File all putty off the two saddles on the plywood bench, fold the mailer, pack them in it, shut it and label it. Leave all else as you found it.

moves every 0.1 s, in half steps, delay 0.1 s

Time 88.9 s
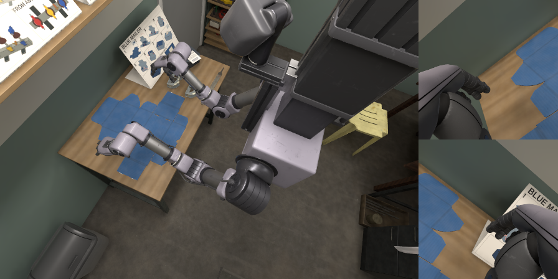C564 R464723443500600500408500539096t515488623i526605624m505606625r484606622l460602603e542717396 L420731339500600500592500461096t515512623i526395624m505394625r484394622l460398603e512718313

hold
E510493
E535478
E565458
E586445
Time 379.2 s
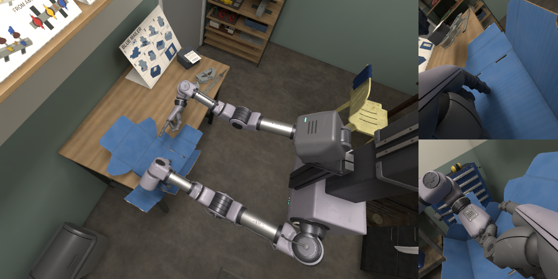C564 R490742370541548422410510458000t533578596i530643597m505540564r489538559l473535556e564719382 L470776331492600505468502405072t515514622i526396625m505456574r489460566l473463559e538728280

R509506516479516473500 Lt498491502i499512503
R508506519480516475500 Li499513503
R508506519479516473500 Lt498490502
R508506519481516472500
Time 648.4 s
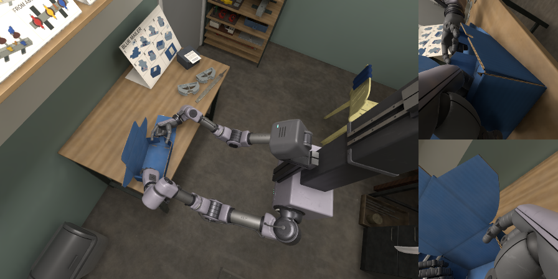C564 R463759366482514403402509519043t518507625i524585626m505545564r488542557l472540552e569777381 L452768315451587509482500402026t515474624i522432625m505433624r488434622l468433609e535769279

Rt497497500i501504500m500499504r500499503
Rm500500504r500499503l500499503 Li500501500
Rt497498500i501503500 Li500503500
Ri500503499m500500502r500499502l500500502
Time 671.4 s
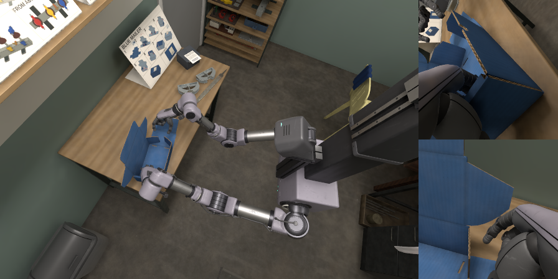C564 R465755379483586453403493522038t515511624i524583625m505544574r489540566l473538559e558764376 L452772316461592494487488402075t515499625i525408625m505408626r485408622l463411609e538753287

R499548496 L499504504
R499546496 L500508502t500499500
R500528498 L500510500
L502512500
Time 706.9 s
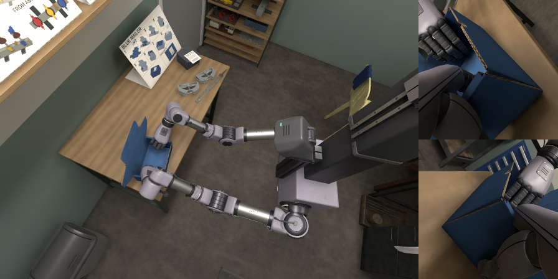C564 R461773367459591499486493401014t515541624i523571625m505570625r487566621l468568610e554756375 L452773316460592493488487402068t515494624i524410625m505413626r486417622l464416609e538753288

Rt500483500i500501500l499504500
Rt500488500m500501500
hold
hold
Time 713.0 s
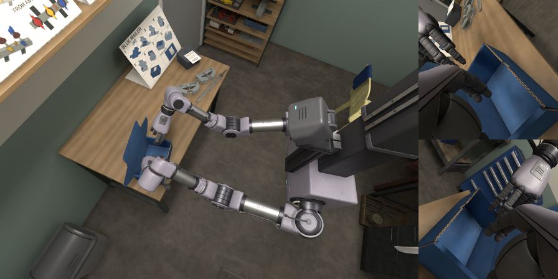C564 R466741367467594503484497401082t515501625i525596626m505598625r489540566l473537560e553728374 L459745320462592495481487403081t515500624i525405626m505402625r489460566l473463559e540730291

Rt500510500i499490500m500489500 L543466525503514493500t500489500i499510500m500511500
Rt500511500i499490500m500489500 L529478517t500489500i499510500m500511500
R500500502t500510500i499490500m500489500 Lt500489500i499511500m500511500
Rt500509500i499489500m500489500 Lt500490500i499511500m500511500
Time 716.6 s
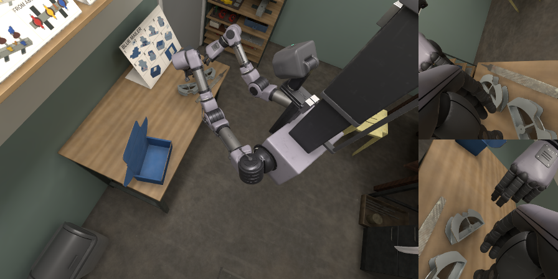C564 R527738490482596522421500438024t515527625i522566626m505567625r489540566l473537560e594725438 L499738460475594523415490448024t515473625i522434625m505433626r489460566l473462560e533730387

hold
hold
hold
R498526506 L498526506500510497500
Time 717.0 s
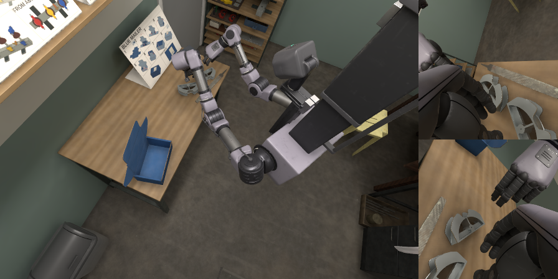C564 R527738490482596522421500438024t515527625i522566626m505567625r489540566l473537560e594725437 L499738460475594523415491448024t515473625i522434625m505433626r489460566l473462560e533730386

R497552513500502500500 L495552514499518492500
R498562516 L495562516500522490500
R498562516500502500500 L494560518500522490500
R497560518 L494562518500522490500
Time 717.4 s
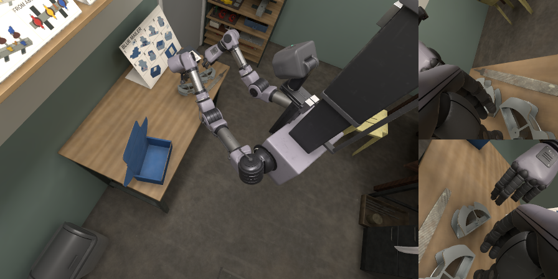C564 R527749492482596522421500439024t515527625i522566626m505567625r489540566l473537560e595728437 L498749463484595526409495459024t515473625i522434625m505433626r489460566l473462560e530728386

R498556516500502500500 L495556516501520493500
R498532509 L495532509501512496500
R499512502
hold
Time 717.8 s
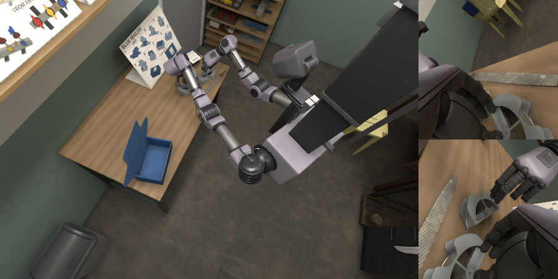C564 R527758495483596522420500440024t515527625i522566626m505567625r489540566l473537560e596729438 L498758466492596527404500471024t515473625i522434625m505433626r489460566l473462560e525720386

L500500500
R500502500 L500504500
R502514501 L500514500
R502528501 L500526500
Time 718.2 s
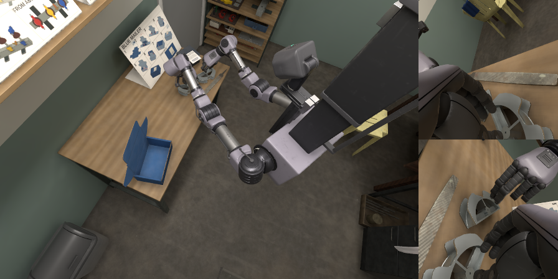C564 R526759495483596523420500440024t515527625i522566626m505567625r489540566l473537560e596730438 L498759466492596527404500470024t515473625i522434625m505433626r489460566l473462560e525720386

R502534501500498500500 L500534500
R500532500 L499534502
R500528500 L499528502
R500522500 L499520502
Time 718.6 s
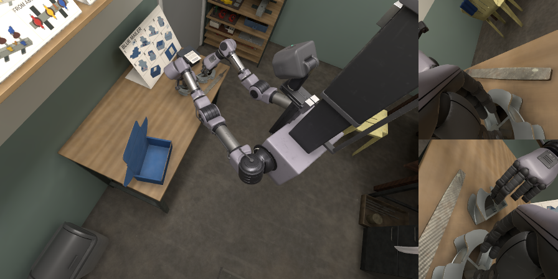C564 R527766495483596522421500439024t515527625i522566626m505567625r489540566l473537560e597732437 L498766466492596527404500470024t515473625i522434625m505433626r489460566l473462560e525721386

R500518500 L500520500
R500518500 L500518500
R500520500 L500520500500502500500
R501520498 L501518498
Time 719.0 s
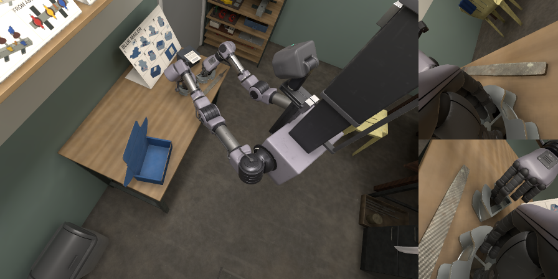C564 R526770495483596522421500439024t515527625i522566625m505567625r489540566l473537560e597733437 L497770466492596527404500471024t515473625i522434625m505433626r489460566l473462560e525721386

R501512498i500501500 L501512498
hold
Ri500502500 Li500498501
hold
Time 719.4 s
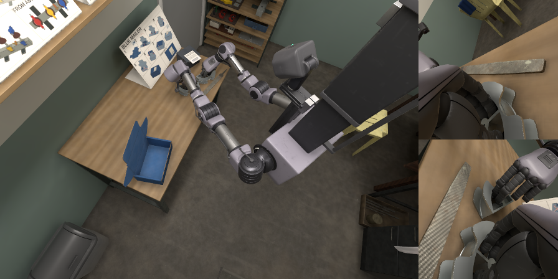C564 R526771496482596522421499439024t515527625i522565625m505567625r489540566l473537560e598733437 L497771466492596527404500471024t515473625i522435625m505433625r489460566l473462560e525719386

Rt500503500i500499500m500498500 Lt500497500i500500501m500502500
R502504497t500507500i500496501m500495500 L502504497t500494500i500504500m500505500
R501502498m500495500 L501504498t500494500i499506500m500505500
Rt500506500i500495500m500499500 Lt500495500i499507500m500501500
Rt500506499i499493499 L498502499t500495500i499506500m500499500
Rt500506500i499493500m500501500 Lt500495500i499507500
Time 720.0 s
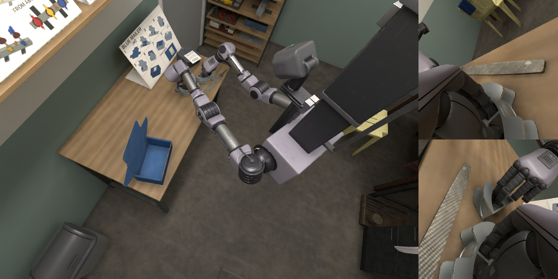C564 R526772495482596522421499439013t515534625i522561626m505563626r489540566l473537560e597733437 L498771466492596527404500471013t515467625i522440626m505436625r489460566l473462560e525717386

R500500500t500505500i499494500m500501500 Lt500495500i499507499
Rt500504500i499494500 Lt500495500i500502499
Rt500504498i500496498m500498499r500500499 Lt500498500i500503499
Rt501511496i499493497m500494498r500500497l500500498 Lt500493497i499507498m500503499r500500499l500500499
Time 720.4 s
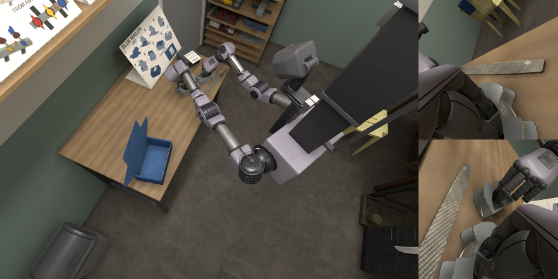C564 R526772495483596522421500439006t515539625i521556626m505565625r489540566l473537560e597733437 L497771466492596527404500471006t515462625i521445626m505436625r489460566l473462560e525717386

Rt502518492i499490495m500491496l500500497 Lt501486494i499511497m500507498r500500497l500500497
Rt502519492i499489496m500491497r500500497 Lt502481492i499513495m500509497
Rr500500497l500500497 Lr500500497l500500497
Rt502515494i499490496m500493498r500500497 Li499513495r500500497l500500498
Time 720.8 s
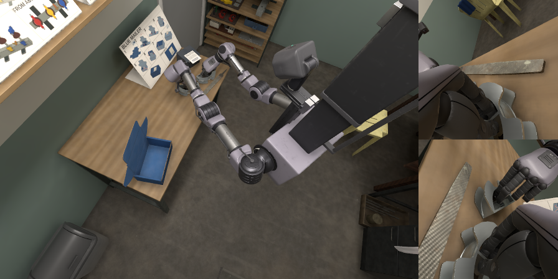C564 R526772495483596522421500439002t515541624i521554626m505562624r489540563l473537557e597733437 L497772466492596527404500471002t515460624i521446626m505438624r489460564l473462557e525717386

Rt502512495i499492496m500495498r500500497l500500498 Lt502481492r500500497l500500498
Ri499492497r500500497l500500498 Lr500500497l500500498
R497496500l500501498
Rr500501497l500501498 Lr500499497l500499498
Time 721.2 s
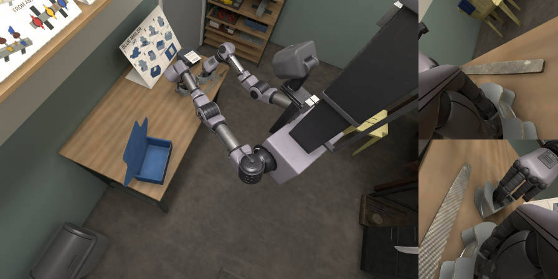C564 R526772495483596522421500439003t515540624i521554625m505562625r489540559l473537554e597733437 L497772466492596527404500471002t515460624i521446626m505439624r489460560l473462555e525717386

R500498500
hold
Rr500502499l500501499 Lr500499498l500499498
R499494502 L500496500
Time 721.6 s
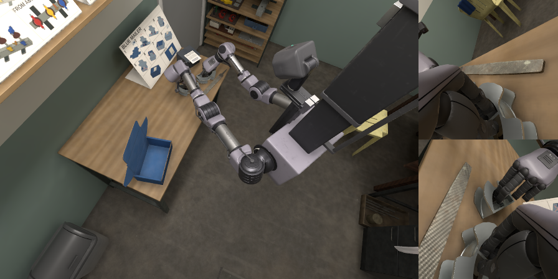C564 R526772495483596522421500439003t515540624i521554626m505562625r488541557l473538553e597733437 L497772466492596527404500471002t515460624i521446626m505439624r488459558l473461553e525717386

R499486502 L500488500
R500476500m500495498l500501499 L499478502
R500468500 L499468502
R497460500t502515495i499491497m500494498l500501499 L499456502
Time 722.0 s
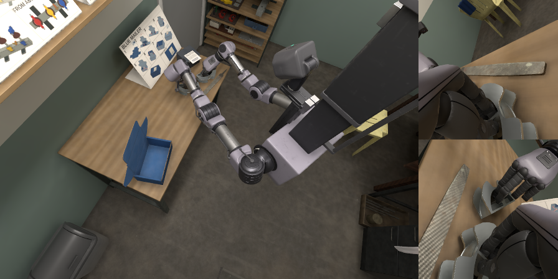C564 R526769495483596522421500439003t515540624i521554626m505562625r488543556l472539552e597732437 L497770466492596527404500471002t515459624i521447626m505438625r488458556l472461551e525718386

R497452500t502517494i499490496m500493497 L500452500
R500446500t502518493i499489496m500492497 L499448502t503482493r500499500l500499500
R500446500i499489495 L499446502
R499446502 L500446500
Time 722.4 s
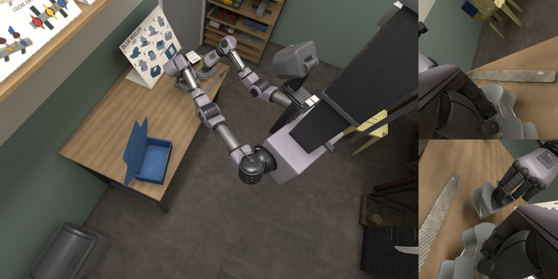C564 R526759495483596522421500439002t515541624i521554626m505561625r488543556l472540551e596729438 L497759466492596527404500471002t515460624i521447626m505438625r488458556l472460551e525718386

R499444502 L499444502
R499444502 L500446503
R500446500 L500444500
R500458500 L500458500
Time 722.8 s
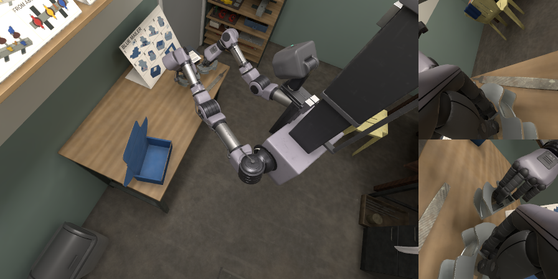C564 R526747495483596522421500439002t515541624i521554625m505561625r488543556l472540551e595723440 L497747466492596527404500471002t515460624i521447626m505439625r488457556l472460551e524713387

R500480500 L499480502
hold
hold
L500498500
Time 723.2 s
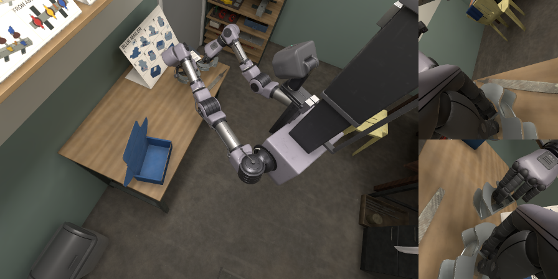C564 R526742495483596522421500439002t515541624i521554625m505561625r488543556l472540551e595720440 L497742466492596527404500471002t515460624i521447626m505439625r488457556l472460551e524709387

hold
hold
hold
R521498506500502500500 L513498510500486500500
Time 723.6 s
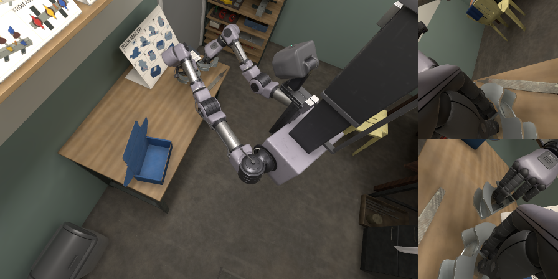C564 R526742495483596522421500439002t515541624i521554625m505561625r488543556l472540551e595720440 L497742466492596527404500471002t515460624i521447626m505439625r488457556l472460551e524710387

R543496510 L527498521500472500500
R554498512500504500500 L537500524500468500500
R551498509 L536496523500468500500
R548498509500502500500m500492496 L530496523500468500500
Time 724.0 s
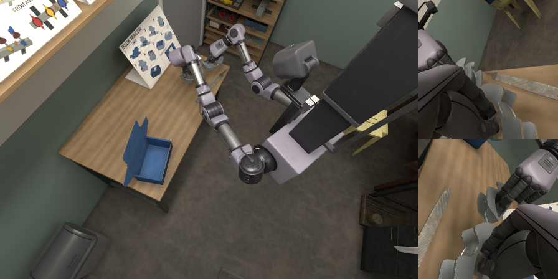C564 R535742497483596523419500441002t515541624i521554625m505561625r488543556l472540551e598726441 L503742470487596525412500453002t515460624i521447626m505439625r488457556l472460551e529719388

R544496509500504500500 L526496522500472500500
R529498508 L519498515502482501500
hold
L497498500500500500500
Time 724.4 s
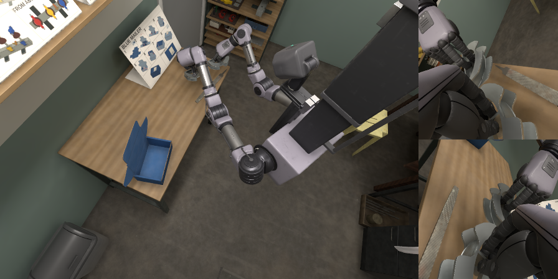C564 R543741499483596523418500443002t515541624i521554625m505561624r488543556l472540551e604732443 L508742474483596522421500439002t515460624i521447626m505439625r488457556l472460551e537724390

hold
hold
Lt503482493i499514494
hold
